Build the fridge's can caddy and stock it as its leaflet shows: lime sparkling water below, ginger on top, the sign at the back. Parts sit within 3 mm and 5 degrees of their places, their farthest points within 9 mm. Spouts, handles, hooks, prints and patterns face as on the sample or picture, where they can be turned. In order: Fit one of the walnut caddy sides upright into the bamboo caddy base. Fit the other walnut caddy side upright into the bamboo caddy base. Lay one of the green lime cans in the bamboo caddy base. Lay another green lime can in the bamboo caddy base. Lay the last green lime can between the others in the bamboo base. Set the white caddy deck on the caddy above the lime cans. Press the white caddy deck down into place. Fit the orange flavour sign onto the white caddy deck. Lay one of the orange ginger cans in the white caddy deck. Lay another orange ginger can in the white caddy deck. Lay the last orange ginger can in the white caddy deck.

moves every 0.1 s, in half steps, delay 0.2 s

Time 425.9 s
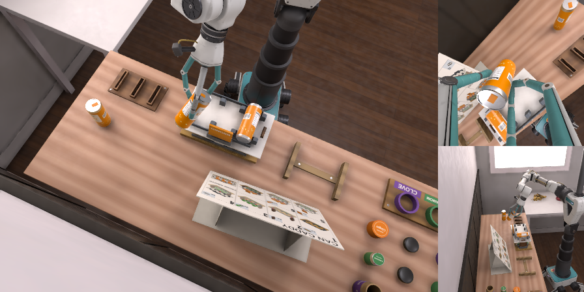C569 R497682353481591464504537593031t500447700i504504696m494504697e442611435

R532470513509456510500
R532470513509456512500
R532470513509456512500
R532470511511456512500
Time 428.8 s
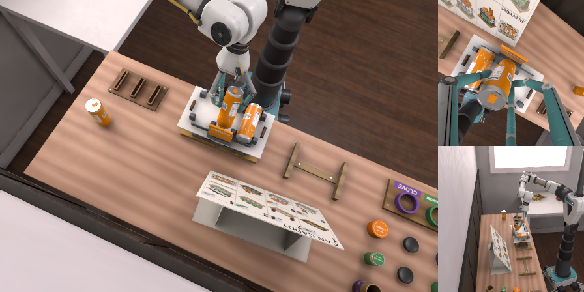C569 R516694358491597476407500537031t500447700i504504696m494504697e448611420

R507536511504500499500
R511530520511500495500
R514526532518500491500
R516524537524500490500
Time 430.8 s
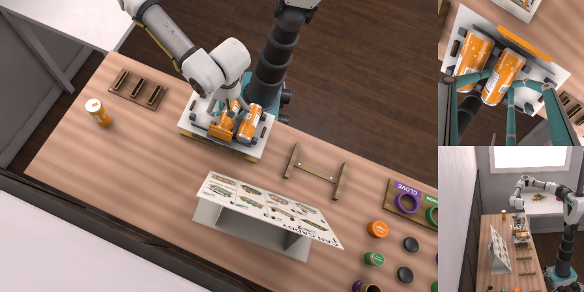C569 R517711360502600505407500536031t500447699i503503696m494504697e451620414

hold
Rt500494500i506504501m491505503
Rt500490500i505503500
Rt500488499i505502499m491505502
Rt500497500i507503501m495503501
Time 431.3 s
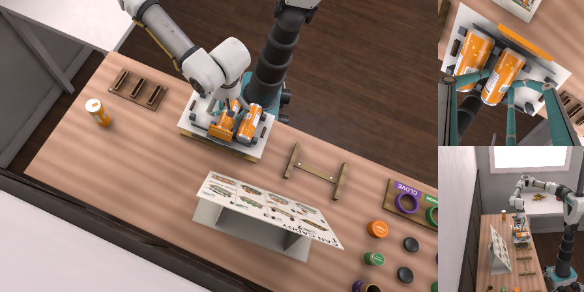C569 R517711361502600505407500536045t500439699i507506696m486508699e451620414

Rt500504500i510505503
Rt500508501i508504503
Rt500504501i504502502
Rt500501500i501500501
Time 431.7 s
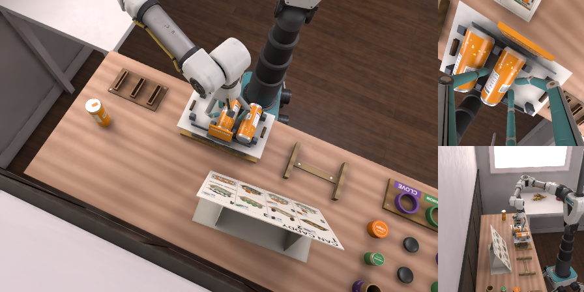C569 R517711361502600505407500536052t500441699i516510698m483510700e451620414

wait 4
R502500501
hold
hold
hold
R502488501
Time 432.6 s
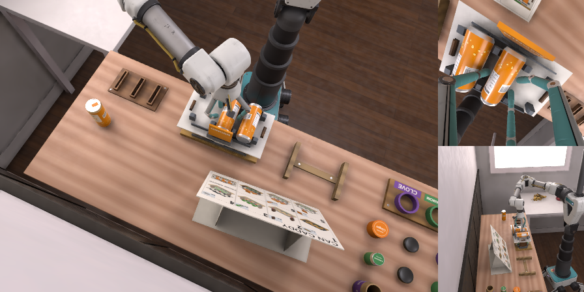C569 R517712361502600505407500536052t500442699i517510699m483510700e451620414

R502478501
R502464501
R502456501
R496448501500504500500
R486446503500508498500
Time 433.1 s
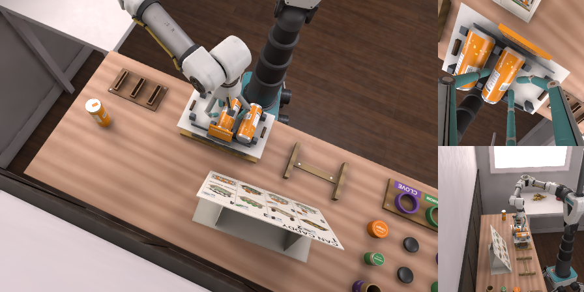C569 R517708361502600505407500536052t500442699i517510699m483510700e450619415

R467458508498518499500
R452474512497528497500e471496559
R446490514497536497500
R450496515495542495500
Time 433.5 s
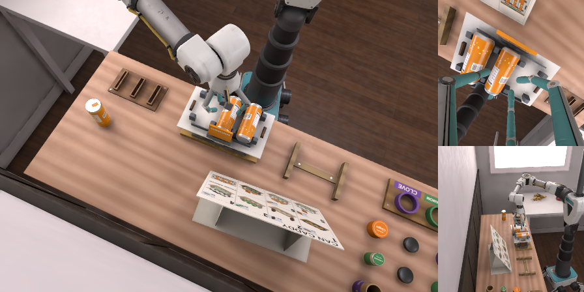C569 R513700361503600504409501542052t500442699i517510699m483510700e447617421

R456500515495544495500
R462500514495546495500
R466502513497546495500
R470502512497546495500
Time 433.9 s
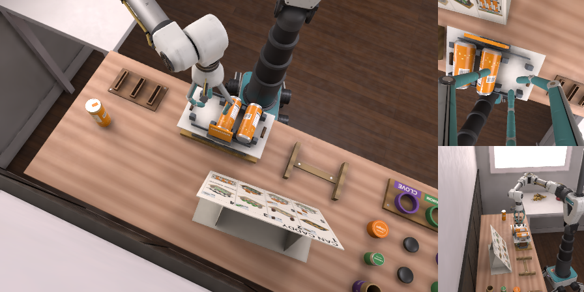C569 R504700363507600500425506566052t500442699i517510699m483510700e443618432

R470502512497546495500
R470502512495546495500
R470502512495546495500
R470502512495546495500
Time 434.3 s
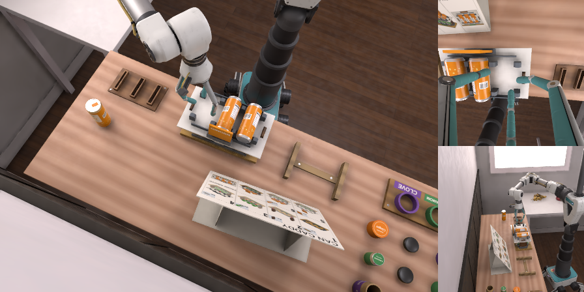C569 R498700365510599495447510584052t500442699i517510699m483510700e440621440

R471500509495546495500
R471500509495546495500
R473500509495546495500
R473502509497546495500
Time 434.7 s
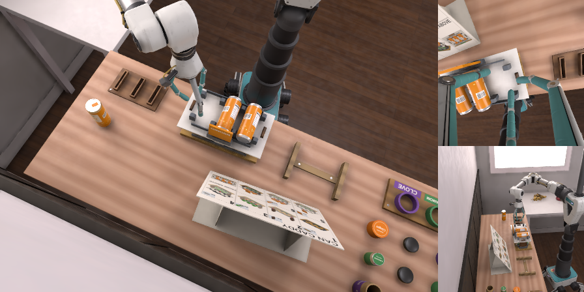C569 R493701366511599489469514594052t500442699i517510699m483510700e438623449

R473502507497544495500
R473502507495544495500
R473500507495546495500
R473500507495546495500
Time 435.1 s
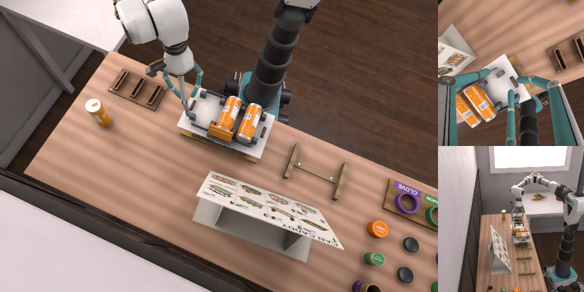C569 R488702366511598484496516599052t500442699i517510699m483510700e437625456

R472500505497546495500
R472502503497546495500
R474500502495546495500
R474500502495546495500
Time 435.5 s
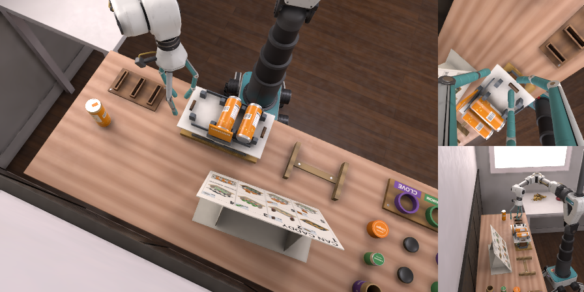C569 R482702367509597479524519595052t500442699i517510699m483510700e437626462

R474500502495546495500
R473500501497546495500
R471500501497546495500
R473500499495546495500
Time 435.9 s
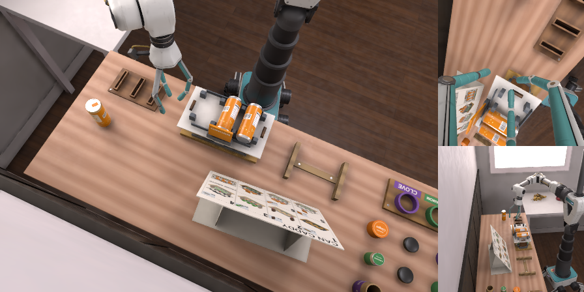C569 R477703367505596474550520584052t500442699i517510699m483510700e437627467

R473500499495546495500
R473500499495546495500
R470498497495546495500
R470498497495544497500
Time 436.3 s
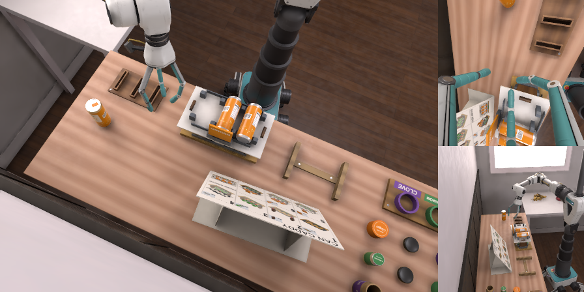C569 R471703366500595470575520563052t500442699i517510699m483510700e437628470

R470500497495544495500
R470500497497546495500
R470500495497546495500
R468498496497546495500
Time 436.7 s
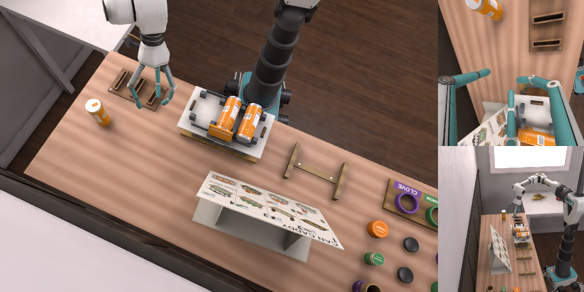C569 R465703365495595468588519543052t500442699i517510699m483510700e437628471

R467498494495546495500
R467498494495546495500
R466498494495546495500
R467498494495546495500
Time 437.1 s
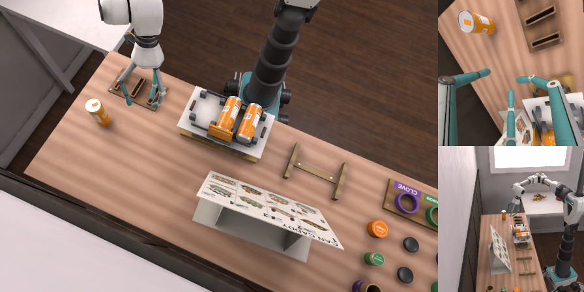C569 R459704364490594468597516517052t500442699i517510699m483510700e437628471

R466500494495546497500
R466500494495546497500
R464498495497546495500
R463498493497546495500
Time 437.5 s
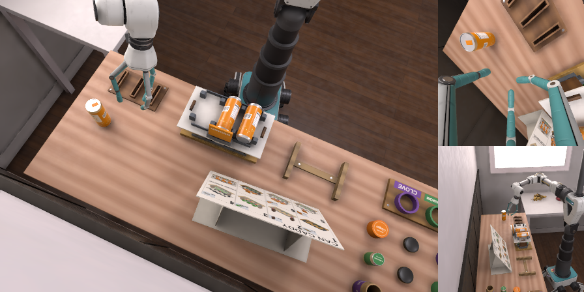C569 R452704363483594469598514489052t500442699i517510699m483510700e437628469

R461496493495546495500e499494490
R463498493495546495500
R462496495495546495500
R462498495495544495500
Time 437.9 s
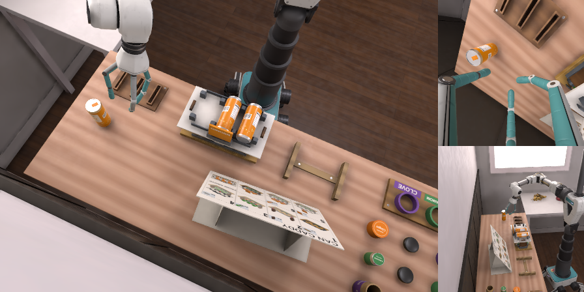C569 R445704361478594472592510461052t500442699i517510699m483510700e437627467

R457498494495546495500
R457498494495546495500
R453498495495546495500
R448498497495544495500
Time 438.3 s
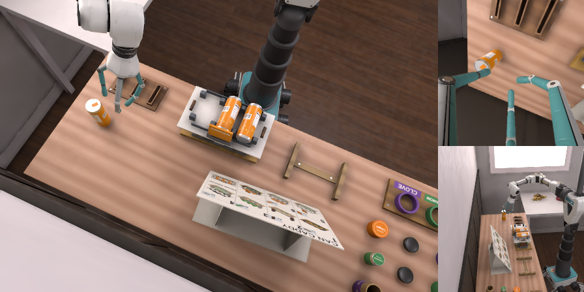C569 R437704360474594476578505437052t500442699i517510699m483510700e437627464

R438498499497542497500
R434498500497536497500
R438498501498526499500
R451498502498514499500
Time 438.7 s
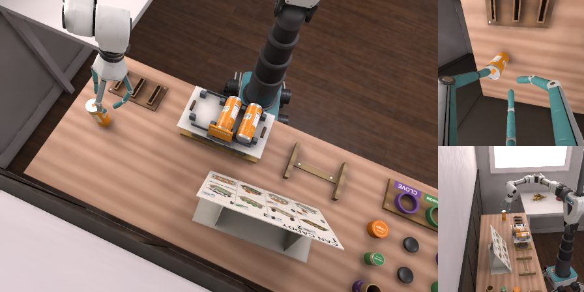C569 R427704360471594481559501419052t500442699i517510699m483510700e437627462

R472498503
R488498503
hold
hold
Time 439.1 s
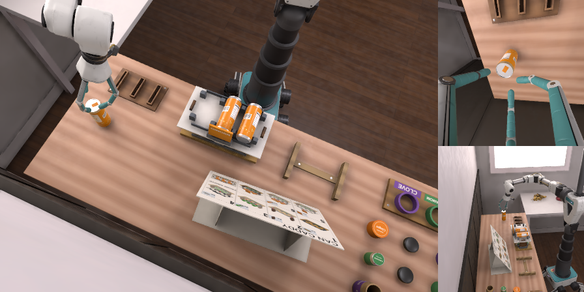C569 R418705360471594482551500414052t500442699i517510699m483510700e437627462

hold
R502514501500502500500
R502534501
R502560501500502502500
R502578501500502502500
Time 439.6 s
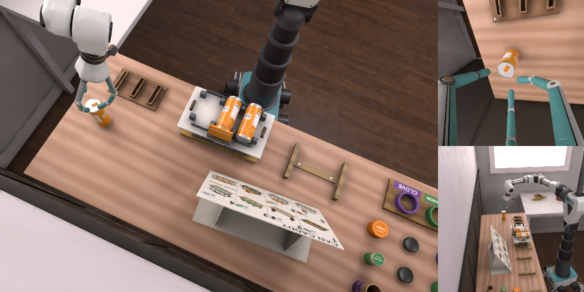C569 R418706360471594483551500414052t500442699i517510699m483510700e437627461

R502586501
R502584501
R502570501
R505552503
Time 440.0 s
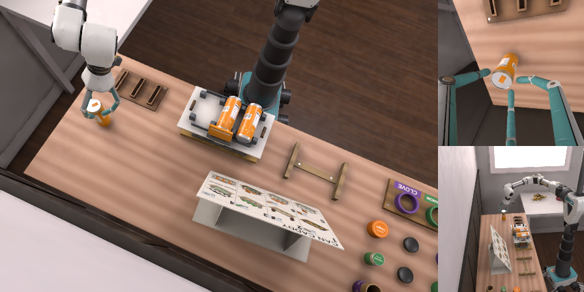C569 R418720360470594483550501413052t500442699i517510699m483510700e437630458

R504528501
hold
R502500501
hold
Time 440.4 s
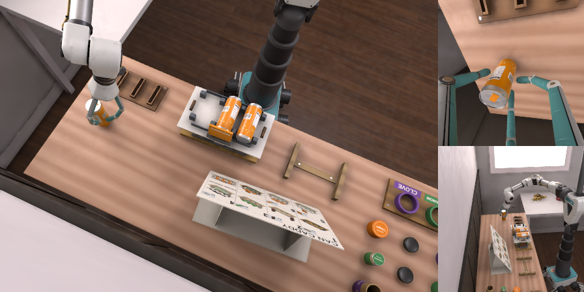C569 R418729360470594483550501413052t500442699i517510699m483510700e437631457

hold
Rt500506500i490494497m510494497
hold
Ri490494496m510494496
Rt500503500i491495496m509494496
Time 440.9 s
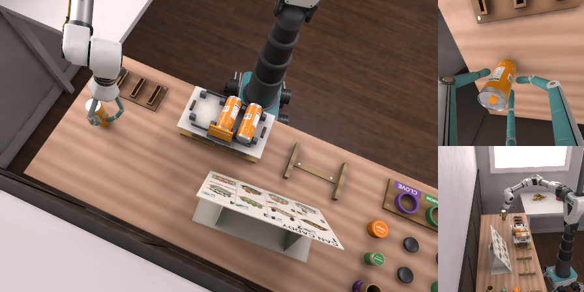C569 R418729360470594483550501413042t500446699i512507698m488507698e437631457

Rt500504501i491494496m509494496
Rt500506501i492493496m509494496
Rt500509501i492493496m509493496
Rt500511500i492493496
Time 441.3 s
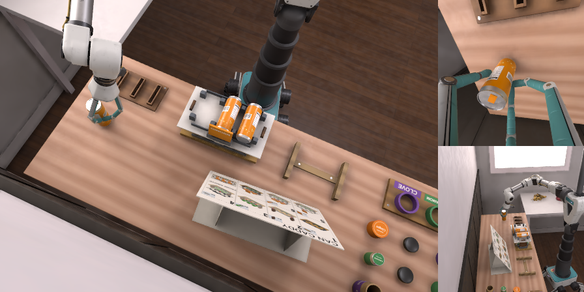C569 R418729360470594483550501413032t500446700i505504695m495503696e437631457

Rt500510499i492493496
Rt500509499
hold
hold
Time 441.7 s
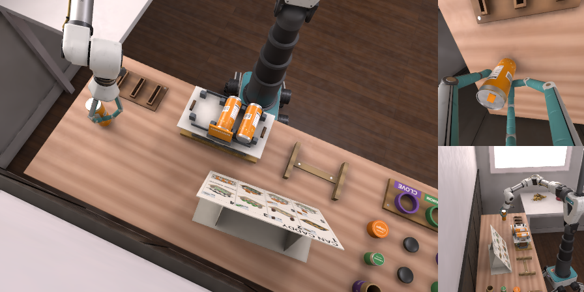C569 R418729360470594483550501413031t500446700i505503695m495503696e437631457

R504482501
R507466502
R521450501500492502500
R535446501503484503500
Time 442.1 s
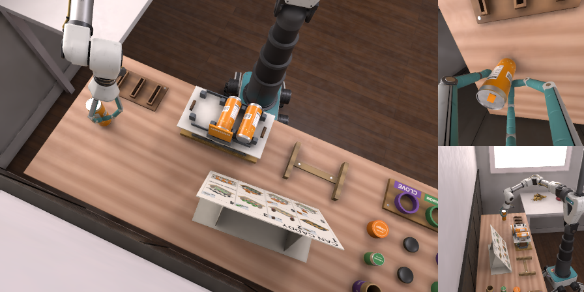C569 R418728360470594483550501413031t500446700i505503695m495503696e437631457

R548452502506474507500
R552460503508466508500
R552470503509460510500
R549478506509458512500
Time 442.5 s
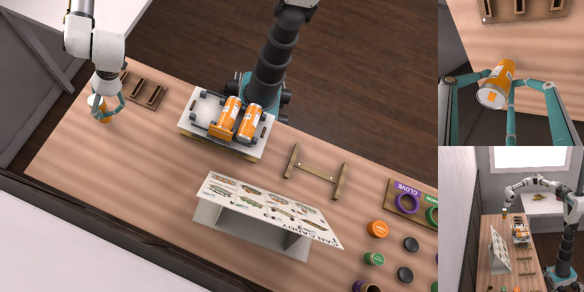C569 R424720360470594482559503419031t500446700i505503695m495503696e437629459

R547484507509458512500
R543484508511458512500
R543484508511456510500
R541484508511456510500
